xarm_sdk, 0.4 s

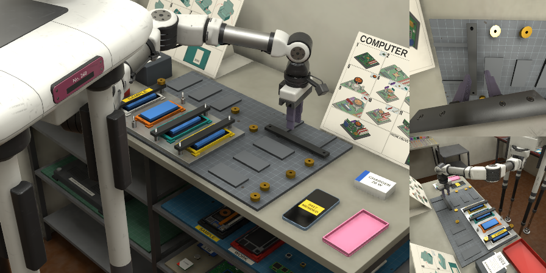R 736 -302 941, 0 0 -100, -100 5 0, 31. Base. Camera -774 -891 1929, 73 42 -54, 49 -87 -2
arm.set_servo_cartesian([736.3, -302.0, 941.4, 179.8, 0.2, -92.6])
arm.set_gripper_position(241)
base.move(0.0, 0.0, 0.0)

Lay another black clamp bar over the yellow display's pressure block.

arm.set_servo_cartesian([744.5, -321.3, 911.5, 180.1, -0.1, -105.1])
base.move(0.2, 0.0, 0.0)
